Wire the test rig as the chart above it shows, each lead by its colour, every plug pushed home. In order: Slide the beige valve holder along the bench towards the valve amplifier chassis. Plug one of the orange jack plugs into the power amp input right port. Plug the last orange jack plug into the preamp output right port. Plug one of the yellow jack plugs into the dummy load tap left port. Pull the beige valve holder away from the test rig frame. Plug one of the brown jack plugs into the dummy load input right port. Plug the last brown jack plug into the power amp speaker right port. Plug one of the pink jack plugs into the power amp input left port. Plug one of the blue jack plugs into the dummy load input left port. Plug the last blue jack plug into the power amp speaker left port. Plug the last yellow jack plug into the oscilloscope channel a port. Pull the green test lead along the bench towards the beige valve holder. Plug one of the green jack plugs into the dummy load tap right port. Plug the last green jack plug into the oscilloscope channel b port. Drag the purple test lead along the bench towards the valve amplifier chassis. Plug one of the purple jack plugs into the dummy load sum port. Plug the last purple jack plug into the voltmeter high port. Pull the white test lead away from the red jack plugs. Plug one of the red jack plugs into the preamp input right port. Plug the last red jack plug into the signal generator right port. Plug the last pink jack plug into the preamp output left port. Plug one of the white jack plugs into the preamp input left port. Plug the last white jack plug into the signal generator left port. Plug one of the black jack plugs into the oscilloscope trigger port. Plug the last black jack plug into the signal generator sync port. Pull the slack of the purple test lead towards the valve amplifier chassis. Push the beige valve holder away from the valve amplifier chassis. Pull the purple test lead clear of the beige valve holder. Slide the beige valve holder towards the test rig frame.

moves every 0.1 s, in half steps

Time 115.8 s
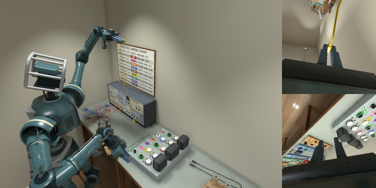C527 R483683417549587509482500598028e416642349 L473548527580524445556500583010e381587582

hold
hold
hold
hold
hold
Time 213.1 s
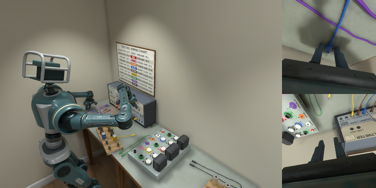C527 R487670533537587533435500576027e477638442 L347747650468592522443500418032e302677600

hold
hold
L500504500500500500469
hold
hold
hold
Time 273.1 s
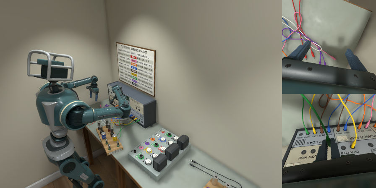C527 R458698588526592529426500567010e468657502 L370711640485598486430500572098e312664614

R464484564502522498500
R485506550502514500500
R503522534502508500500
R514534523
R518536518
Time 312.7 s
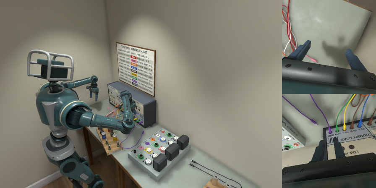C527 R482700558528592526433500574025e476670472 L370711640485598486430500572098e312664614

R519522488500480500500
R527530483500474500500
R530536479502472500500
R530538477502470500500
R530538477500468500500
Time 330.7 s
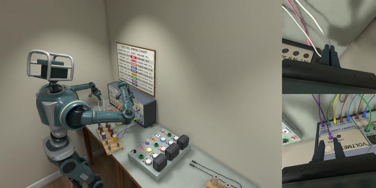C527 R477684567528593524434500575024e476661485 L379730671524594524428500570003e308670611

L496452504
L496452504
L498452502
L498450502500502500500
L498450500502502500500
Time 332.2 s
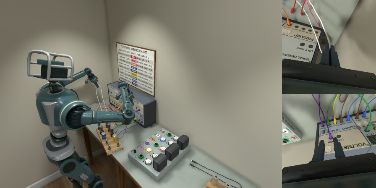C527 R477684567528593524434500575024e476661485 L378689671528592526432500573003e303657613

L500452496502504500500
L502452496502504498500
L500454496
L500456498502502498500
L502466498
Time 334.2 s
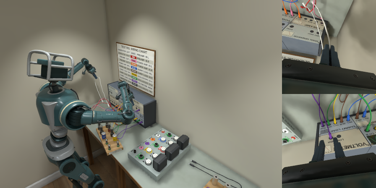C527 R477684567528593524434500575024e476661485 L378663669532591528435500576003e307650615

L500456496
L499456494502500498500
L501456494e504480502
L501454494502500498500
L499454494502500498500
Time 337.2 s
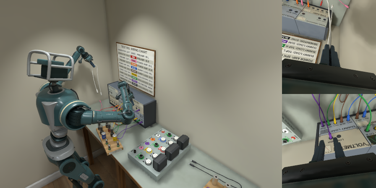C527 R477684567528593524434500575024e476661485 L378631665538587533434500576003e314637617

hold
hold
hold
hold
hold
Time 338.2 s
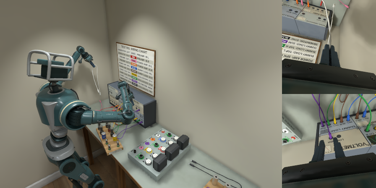C527 R477684567528593524434500575024e476661485 L378631665538587533434500576003e314637617

hold
hold
hold
hold
hold
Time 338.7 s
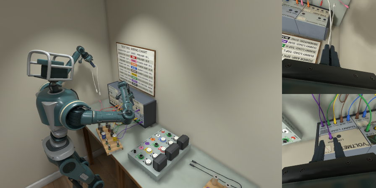C527 R477684567528593524434500575024e476661485 L378631665538587533434500576003e314637617

hold
hold
hold
hold
hold
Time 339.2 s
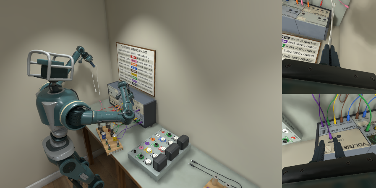C527 R477684567528593524434500575024e476661485 L378631665538587533434500576003e314637617

hold
hold
hold
hold
hold
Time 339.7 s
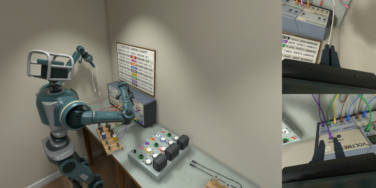C527 R477684567528593524434500575024e476661485 L378631665538587533434500576003e314637617

hold
hold
hold
hold
hold
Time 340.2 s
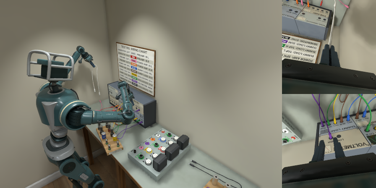C527 R477684567528593524434500575024e476661485 L378631665538587533434500576003e314637617

hold
hold
hold
hold
hold
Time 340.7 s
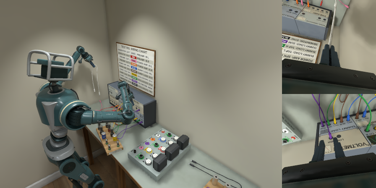C527 R477684567528593524434500575024e476661485 L378631665538587533434500576003e314637617

hold
hold
hold
hold
hold
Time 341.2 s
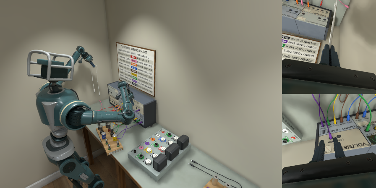C527 R477684567528593524434500575024e476661485 L378631665538587533434500576003e314637617

hold
L494500503 B499499498
L487500507 B499498495
L477498510500496500500 B498497492
R500500500 L469498513500494500500 B497495489
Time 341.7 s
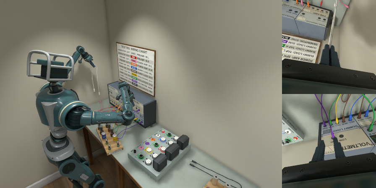C527 R479684563529593524436500576024e476661482 L378631666538587533435500576003e315637617

L461500516500494500500 B497494486
L455500518500494500500 B496493483
L448500523500492500500 B495492481
L444500523500492500500 B495491480
L442498523500492500500 B495491479
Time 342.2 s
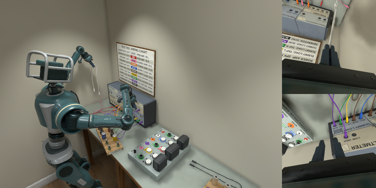C527 R485684550530593522441500581024e476661470 L377630665538587532435500576003e317638614

L442500525500490500500 B495491478
L442500525500490500500 B495491478
L444500523502492502500 B495491479
L448500521502492502500 B495492481
L456500520500494500500 B496493483
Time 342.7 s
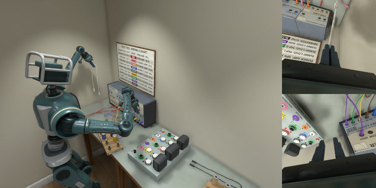C527 R490684534532593519448500585024e475661455 L378630665537587533435499576003e321638610

L460500520500494500500 B497494485
L469500515500494500500 B497495488
L477500510 B498496491
L484500505 B499498495
hold
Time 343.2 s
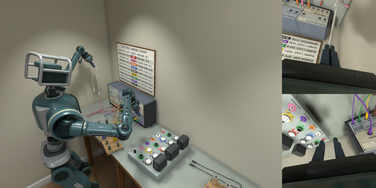C527 R492684527533593518451500587024e475661447 L378630665538587533435500576003e323638608

L498502502
hold
hold
hold
hold
L505502487
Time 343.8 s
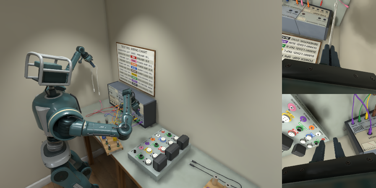C527 R492684527533593518451500587024e475661447 L378631665538587533435500576003e323638608

L512504473502502498500
L520506454504504496500
L526510437504504496500
L531512425504506496500
L535514420503506494500
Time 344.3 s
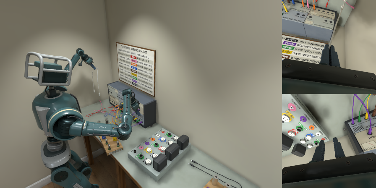C527 R492684527533593518451500587024e475661447 L384633651542584534437499578003e315641606

L535514420501506494500
L533514421502506496500
L533516425502506496500
L532516429502504496500
L526516437
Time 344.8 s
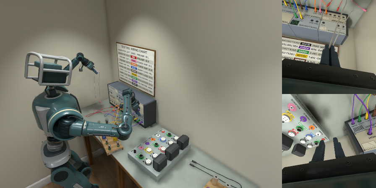C527 R492684527533593518451500587024e475661447 L393638630547581534441500581003e310642604

L523518444500502498500
L521518448
L519518450
L519518450
L519518450
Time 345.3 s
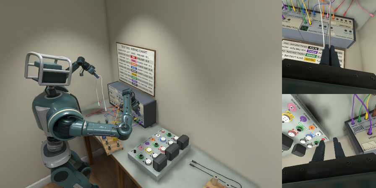C527 R492684527533593518451500587024e475661447 L399643615548581534442500581003e312643605

L519518450e521502508
L519518450e523500506
L520518452
L518520454500500502500
L514524461498500502500
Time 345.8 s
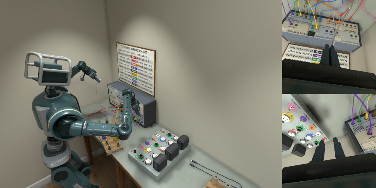C527 R492684527533593518451500587024e474660447 L404648602548581534442500581003e319644607

L511524467498500502500
L506526473496500504500
L504528478496500504500
L504530482496500504500
L502532482496502504500
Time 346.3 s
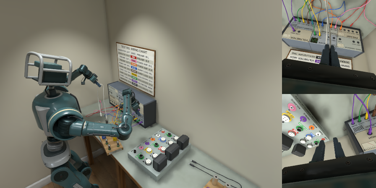C527 R492684527533593518451500587024e474661447 L406655594545583532441500581003e323646608

L495532486495500507500
L487534493495500509500
L476538500493500511500
L466542505493500511500
L461542508491500511500
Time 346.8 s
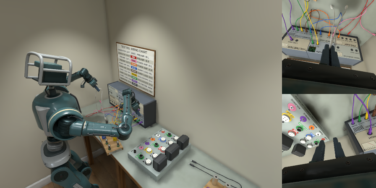C527 R492684527533593518451500587024e474661447 L401666593538588527442500581003e317647606

L461542510491500513500
L461542510491500513500
L461544510491500513500
L459544514493500511500
L459544516493500511500
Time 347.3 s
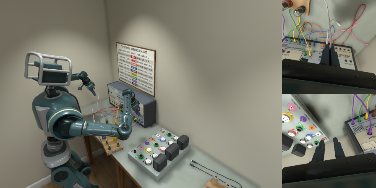C527 R492684527533593518451500587024e474661447 L390678596527594520442500581003e302642601

L460546522495500509500
L461550530495500507500
L459552536496500504500
L458554540498500504500e467474473
L458556540498500504500
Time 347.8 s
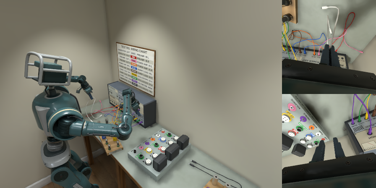C527 R492684527533593518451500587024e474661447 L378692604521597515442500581003e291633593

L460554540498500504500
L457556538498500504500
L459554538498500504500
L459554538498500504500
L459554538
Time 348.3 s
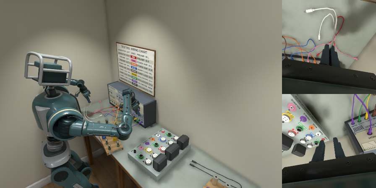C527 R492684527533593518451500587024e474661447 L367708614518598513442500581003e288629590

L461552540498500502500
L463550540
L467548539498500502500
L467546537
L465546537500500502500
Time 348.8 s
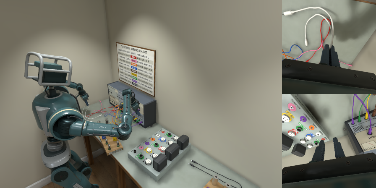C527 R492684527533593518451500587024e474661447 L357722625516598511442501581003e289629591

L465548539500500502500
L467548539500500502500
L467546537
L471544533498500502500
L477542528
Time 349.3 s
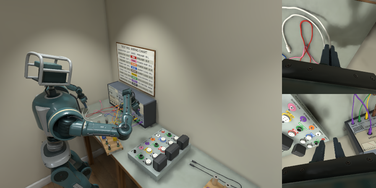C527 R492684527533593518451500587024e474661447 L348735635515598510442500581003e292634594

L482540522
L485536515
L491526509
L495516507
hold
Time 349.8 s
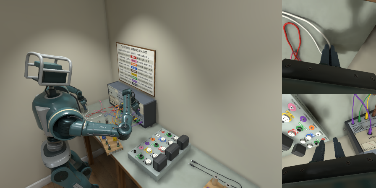C527 R492684527533593518451500587024e474661447 L344743639514598510442500581003e295638596

hold
hold
L500500500
L500500500500500500517
hold
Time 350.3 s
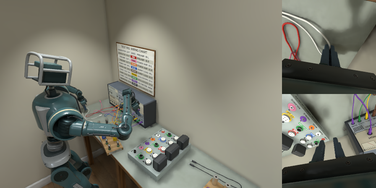C527 R492684527533593518451500587024e474661447 L344744639514598510442500581007e295638596

hold
hold
hold
L500492500
L500482500
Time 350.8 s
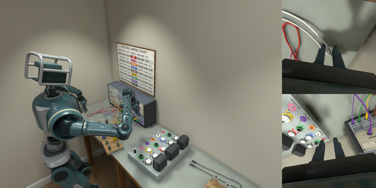C527 R492684527533593518451500587024e474661447 L344743639514598510442500581020e295638596

L500464500
L502450500
L500440500
L500438500
L500440498
